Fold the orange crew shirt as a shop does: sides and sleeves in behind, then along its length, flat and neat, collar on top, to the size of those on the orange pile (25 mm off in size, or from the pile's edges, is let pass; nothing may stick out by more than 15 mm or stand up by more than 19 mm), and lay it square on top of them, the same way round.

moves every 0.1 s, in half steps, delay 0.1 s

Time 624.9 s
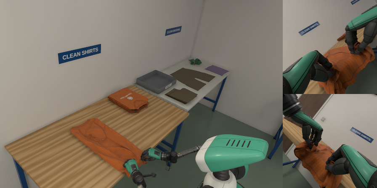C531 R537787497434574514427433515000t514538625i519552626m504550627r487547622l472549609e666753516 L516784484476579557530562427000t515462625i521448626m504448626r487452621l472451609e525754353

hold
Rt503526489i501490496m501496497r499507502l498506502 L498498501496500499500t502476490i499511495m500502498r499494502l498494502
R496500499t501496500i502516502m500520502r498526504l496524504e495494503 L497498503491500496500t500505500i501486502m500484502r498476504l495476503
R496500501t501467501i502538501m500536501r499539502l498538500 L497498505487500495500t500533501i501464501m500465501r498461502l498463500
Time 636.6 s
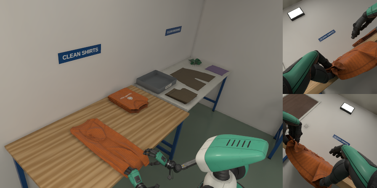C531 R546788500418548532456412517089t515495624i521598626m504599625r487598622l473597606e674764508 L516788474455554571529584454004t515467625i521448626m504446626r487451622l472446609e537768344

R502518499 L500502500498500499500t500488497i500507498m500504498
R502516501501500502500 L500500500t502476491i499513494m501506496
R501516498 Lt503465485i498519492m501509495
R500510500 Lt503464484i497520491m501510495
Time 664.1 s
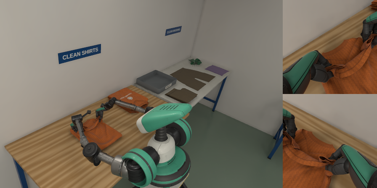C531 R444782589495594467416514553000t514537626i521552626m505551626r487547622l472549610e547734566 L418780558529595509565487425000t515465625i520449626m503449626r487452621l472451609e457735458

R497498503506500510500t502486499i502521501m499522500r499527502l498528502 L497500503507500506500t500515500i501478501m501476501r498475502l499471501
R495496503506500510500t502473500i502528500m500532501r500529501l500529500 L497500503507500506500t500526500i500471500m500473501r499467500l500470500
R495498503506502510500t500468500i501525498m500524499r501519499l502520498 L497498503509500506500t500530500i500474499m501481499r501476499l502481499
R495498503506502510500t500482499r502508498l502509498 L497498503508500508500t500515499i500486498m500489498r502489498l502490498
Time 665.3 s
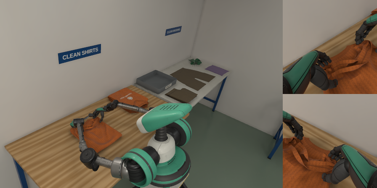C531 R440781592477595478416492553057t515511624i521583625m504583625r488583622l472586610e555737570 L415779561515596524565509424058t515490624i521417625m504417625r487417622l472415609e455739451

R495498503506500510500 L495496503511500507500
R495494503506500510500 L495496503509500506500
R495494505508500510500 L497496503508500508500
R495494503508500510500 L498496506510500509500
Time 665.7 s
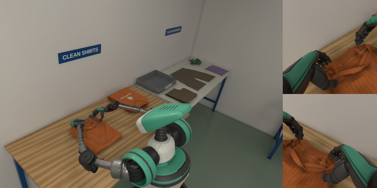C531 R439781593470594482416483552057t515511624i521583625m504583625r488583622l472586610e557739571 L413778562511595530564517425058t515490624i521417625m504417625r487417622l472415609e454740448

R495496503506500510500 L497496505510500509500
R497496503505502512500 L495496503510500509500
R497496503507502512500 L496496501510500509500
R499498502508500510500 L498498499508500508500
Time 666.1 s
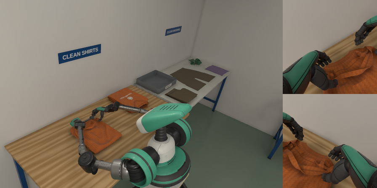C531 R437780594463592487418475552057t515511624i521583625m504583625r488583622l472586610e559740571 L412777563505593537563526427058t515490624i521417625m504417625r487417622l472415609e454742446

R499498502
R500498500501500502500 L500498500
hold
hold
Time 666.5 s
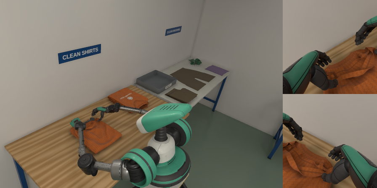C531 R437779594459591490420469551057t515511624i521583625m504583625r488583622l472586610e560741572 L412777563501592540562531428058t515490624i521417625m504417625r487417622l472415609e453743445

L500498500502500501500
hold
hold
hold
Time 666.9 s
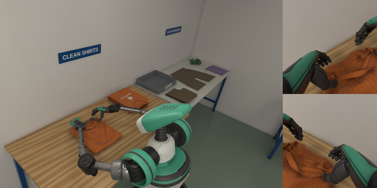C531 R437779594459591490420469551057t515511624i521583625m504583625r488583622l472586610e560741572 L412777563501591541562531428058t515490624i521417625m504417625r487417622l472415609e453743445

R497500497 L500490494498500499500
R491500496 L497480489497502497500
R487498493501498502500 L496472484495502497500
R487498493 L494470482495504497500
R487500495 L497468479495504497500
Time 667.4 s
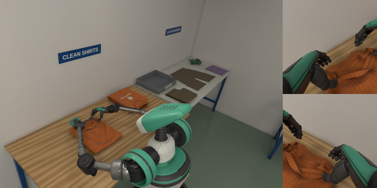C531 R435779593458590490420469550057t515511624i521583625m504583625r488583622l472586610e559741571 L411774562503592539562529427058t515490624i521417625m504417625r487417622l472415609e453742443

R487498495 L496466476493502496500
R486498492501498502500 L497464472492502498500
R486498492 L497462470492504498500
R484500492501498502500 L499462465490504497500
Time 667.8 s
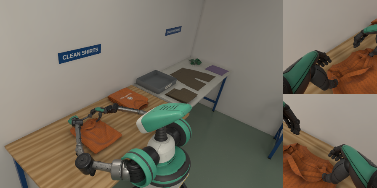C531 R433779592458590490419467550057t515511624i521583625m504583625r488583622l472586610e556742570 L411767557505594535561524424058t515490624i521417625m504417625r487417622l472415609e451738441

R484498492501498502500 L501462465490504497500
R486498492501498502500 L501464463490504499500e490474477
R486496492501498502500 L503468464489504501500
R484498492501498502500 L505468464489502501500
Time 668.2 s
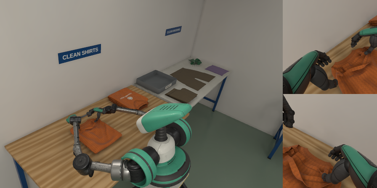C531 R429779591456589490419466548057t515511624i521583625m504583625r488583622l472586610e554742568 L411760549507596528559519421058t515490624i521417625m504417625r487417622l472415609e449734436

R485498494501498502500 L507474465490502499500
R487498493501498502500 L506476469490502499500
R489498495501498502500 L505482472491502502500
R489498495501498502500 L507484475491502502500
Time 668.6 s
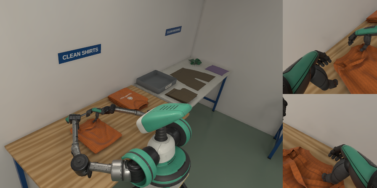C531 R426779589455589490419464546057t515511624i521583625m504583625r488583622l472586610e551742567 L411755542507597521558514420058t515490624i521417625m504417625r487417622l472415609e447731432

R491498496501500502500 L506486477493502502500
R495498497501500502500 L504490485496502501500
hold
hold
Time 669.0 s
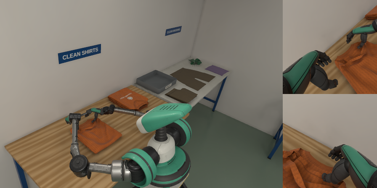C531 R424779588454588491419463546057t515511624i521583625m504583625r488583622l472586610e549742566 L412752537505598517557511418058t515490624i521417625m504417625r487417622l472415609e447729429

R500500500
hold
R502498494
R505494489501500498500
R508492484501502496500
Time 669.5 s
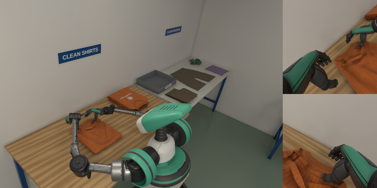C531 R424779588454588491419462545057t515511624i521583625m504583625r488583622l472586610e550742566 L412752537506598517556511418058t515490624i521417625m504417625r487417622l472415609e447729429

R511490482502502494500
R511492480502502494500e510492509
R511494480
R510496476501500496500
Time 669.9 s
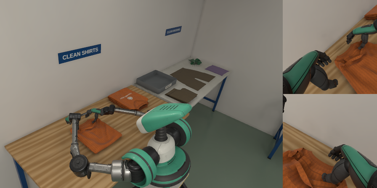C531 R426777584456590492419464546057t515511624i521583625m504583625r488583622l472586610e552741567 L412752537506598517556511418058t515490624i521417625m504417625r487417622l472415609e447729429

R511500474502500494500
R511500472502500494500
R514502471500502494500
R514502471500502494500
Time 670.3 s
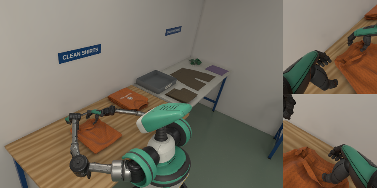C531 R429777580459591493418466546057t515511624i521583625m504583625r488583622l472586610e554742568 L412752537506598517556511418058t515490624i521417625m504417625r487417622l472415609e447729429

R516504471
R515508473
R516514477501500498500
R510516484
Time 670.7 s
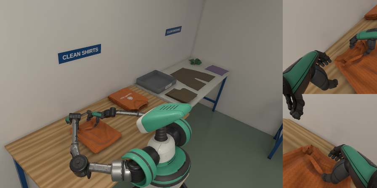C531 R432778574461592494418469547057t515511624i521583625m504583625r488583622l472586610e556743569 L412752537506598517556511418058t515490624i521417625m504417625r487417622l472415609e447729429

R504520493
R495516503
R487510511
R482504514
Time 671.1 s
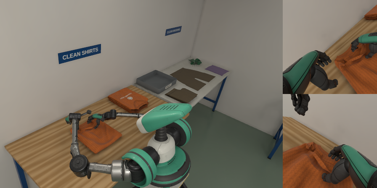C531 R433782572462592494417469547057t515511624i521583625m504583625r488583622l472586610e557745569 L413752537506598517556511418058t515490624i521417625m504417625r487417622l472415609e447729429

R481502516
R486500513
hold
R499498502
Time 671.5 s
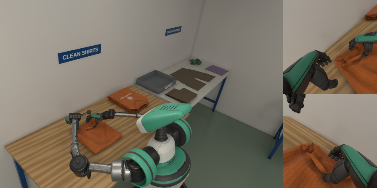C531 R429783575462592494417469547057t515511624i521583625m504583625r488583622l472586610e553744567 L412752537506598517556511418058t515490624i521417625m504417625r487417622l472415609e447729429

hold
hold
hold
R495500505
R489500510
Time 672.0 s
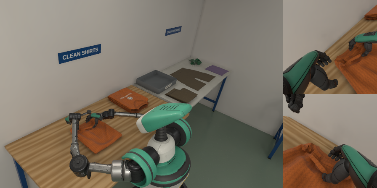C531 R429783575462592494417469547057t515511624i521583625m504583625r488583622l472586610e553744567 L412752537506598517556511418058t515490624i521417625m504417625r487417622l472415609e447729429

R485500511501500502500e485490494
R484500512
R484500514501500502500
R482500514501500502500
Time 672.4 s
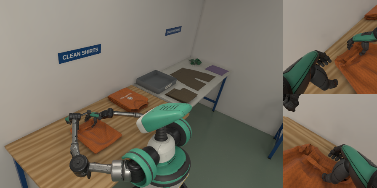C531 R426783578461592494418468547057t515511624i521583625m504583625r488583622l472586610e550743566 L412752537506598517556511418058t515490624i521417625m504417625r487417622l472415609e447729429

R481500516
R481498518503500505500
R481498516
R484498514
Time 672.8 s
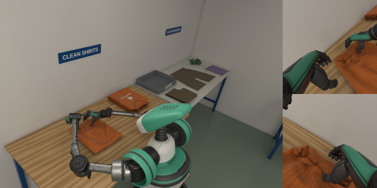C531 R422783581459591495418466546057t515511624i521583625m504583625r488583622l472586610e546742563 L412752537506598517556511418058t515490624i521417625m504417625r487417622l472415609e447729429

R484500514501500502500
R484500512503500505500
R486500513
R489500510
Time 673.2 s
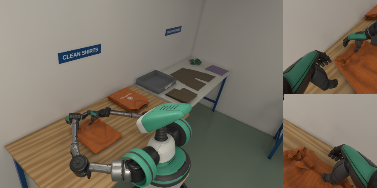C531 R418783584457590496419463545057t515511624i521583625m504583625r488583622l472586610e542741560 L412752537506598517556511418058t515490624i521417625m504417625r487417622l472415609e447729429

R492500506501502502500
hold
hold
hold
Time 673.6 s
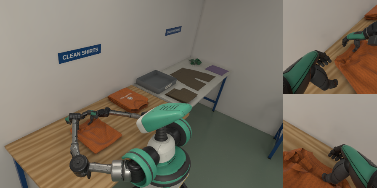C531 R417783585456590497419462546057t515511624i521583625m504583625r488583622l472586610e540741558 L412752537506598517556511418058t515490624i521417625m504417625r487417622l472415609e447729429

R498480508 L505496495
R496460514 L509494490498500501500
R498448514500498500500 L512490487496500501500
R508454510 L512490485
R518456511499500496500 L513490483496502499500
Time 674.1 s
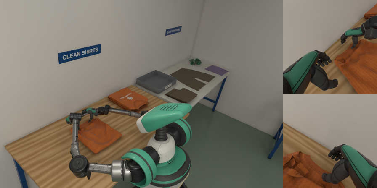C531 R416777587456590497419462545057t515511624i521583625m504583625r488583622l472586610e540738559 L414751536505599515556510418058t515490624i521417625m504417625r487417622l472415609e447729428

R526456511500498494500 L515490483
R534454511500498492500e531476533 L517488484496502501500
R545454510499496489500 L517488482496500501500
R556454508498496485500 L518486480496502501500
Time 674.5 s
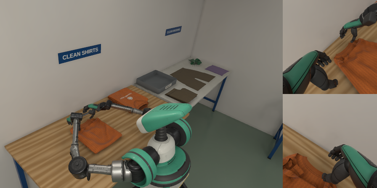C531 R421768589460592497418465545057t515511624i521583625m504583625r488583622l472586610e544734564 L416750532505599513556508417058t515490624i521417625m504417625r487417622l472415609e447728425

R566454507498494483500 L518484478496502501500
R573456505499494481500 L521484476494502500500
R576456503499494479500 L523484475
R575458499501494480500 L523484475494502500500
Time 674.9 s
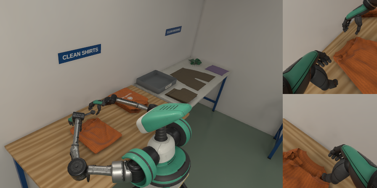C531 R434760591470595495413475543057t515511624i521583625m504583625r488583622l472586610e554730571 L420747528504599510555506417058t515490624i521417625m504417625r487417622l472415609e446727422

R574460494501494482500 L522484473494502500500
R573460490500494484500e550474521 L524484473494502500500e501486482
R573462488500496485500 L524484473494502500500e501486482
R574462484502496486500 L523484475494502500500e500488484
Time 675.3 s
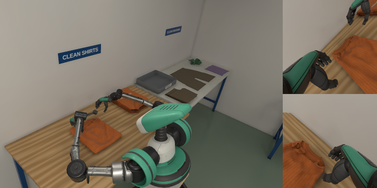C531 R450752591482598495409485540057t515511624i521583625m504583625r488583622l472586610e563725576 L425744522504600506554503416058t515490624i521417625m504417625r487417622l472415609e446725418

R575466482502496486500 L521484474494502500500
R573468482500494485500 L521486476494502498500
R570470479500494485500 L518484478496502499500
R568474476501496488500 L518486478496502501500
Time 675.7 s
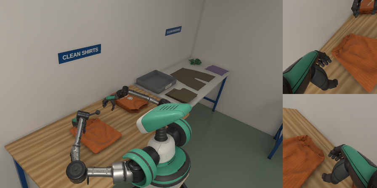C531 R465745588491600496407493537057t515511624i521583625m504583625r488583622l472586610e574722579 L429741517504600502553500415058t515490624i521417625m504417625r487417622l472415609e446723415

R564478475501496490500 L518488480496502501500
R560480476501496490500 L517488482494502500500
R556484477501496490500e534486503 L515490483
R551486478502498492500e537486501 L512490485496502501500
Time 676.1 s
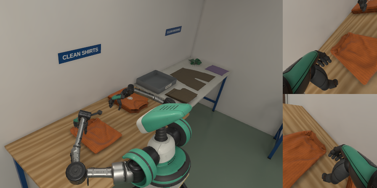C531 R478741583498600497406499535057t515511624i521583625m504583625r488583622l472586610e582720581 L432738513503600499552498414058t515490624i521417625m504417625r487417622l472415609e447722413

R549488478502498492500 L512490485
R547488477502498494500 L514490487
R542492480500498494500 L512494487496500499500
R526494488 L506496491
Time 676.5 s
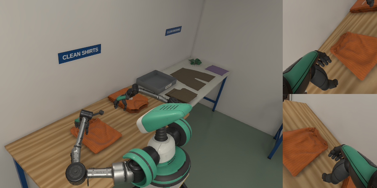C531 R489738579503600499406503534057t515511624i521583625m504583625r488583622l472586610e590718581 L435736510502600497551496414058t515490624i521417625m504417625r487417622l472415609e447721411

hold
hold
R500500500
hold
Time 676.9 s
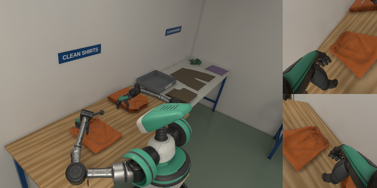C531 R492737577505600498406505533057t515511624i521583625m504583625r488583622l472586610e592718581 L436736509503600496551495414058t515490624i521417625m504417625r487417622l472415609e447721411

R499504496 L503504503500502500500
R492514492500498500500 L506512508502504501500
R485524488502496501500 L509522515502504501500
R481528487502494501500 L508528517502504501500
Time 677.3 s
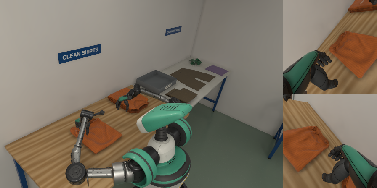C531 R491738577505600498406505533057t515511624i521583625m504583625r488583622l472586610e591718581 L436737509503600496550495414058t515490624i521417625m504417625r487417622l472415609e447721411

R480532482499492502500 L510532519500506500500
R478536480499492502500 L513536522501508502500
R476542479501492502500 L514542524501508502500
R473548476501492502500 L516548527502510501500
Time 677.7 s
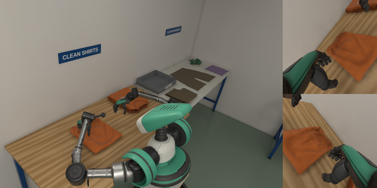C531 R487745573504600499404504528057t515511624i521583625m504583625r488583622l472586610e589721581 L438743513502600496546496412058t515490624i521417625m504417625r487417622l472415609e447724413

R470556474501490502500 L515552529502510501500
R468560473499490502500 L517558531502510501500
R470562474499488502500e482518497 L517562531502512501500e501520513
R471564476501488502500 L517564529504512501500e501520511
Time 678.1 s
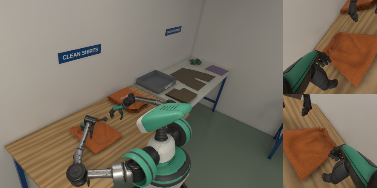C531 R481756568503600500402503521057t515511624i521583625m504583625r488583622l472586610e585725581 L441754519501600497540497409058t515490624i521417625m504417625r487417622l472415609e447728415

R472566474501488504500 L518566527504512501500
R472568474501488504500 L520568528504512501500
R476564479501488504500 L516564525504512501500
R482560483499490502500 L513558520502510501500
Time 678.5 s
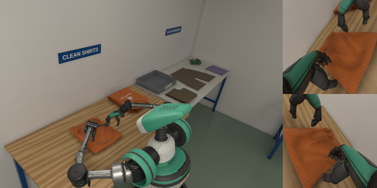C531 R475769563501600500401501513057t515511624i521583625m504583625r488583622l472586610e581730580 L445768525500600499532499405058t515490624i521417625m504417625r487417622l472415609e447733418

R488552489499494502500 L509552513502508501500
R495542495 L505542505
R500534500 L502534501
R502528501 L501528498
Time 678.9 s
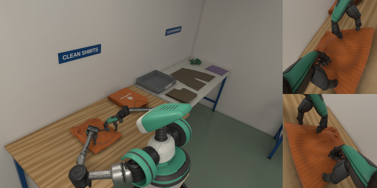C531 R473780560500600500400500508057t515511624i521583625m504583625r488583622l472586610e580734579 L447778529500600500527500404058t515490624i521417625m504417625r487417622l472415609e448738419

R500524500e500502500 L501524498
R500518500 L501520498
R500514500 L500516500
R500510500 L500510500
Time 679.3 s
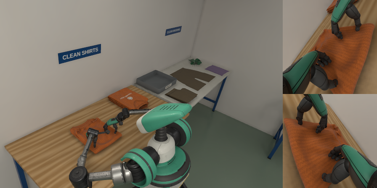C531 R473786560500600500400500508057t515511624i521583625m504583625r488583622l472586610e580736579 L447784529500600500527500404057t515489624i521417625m504417625r487417622l472415609e449740419

R500508500 L500508500
R500506500
L500504500
R501504498 L500504500
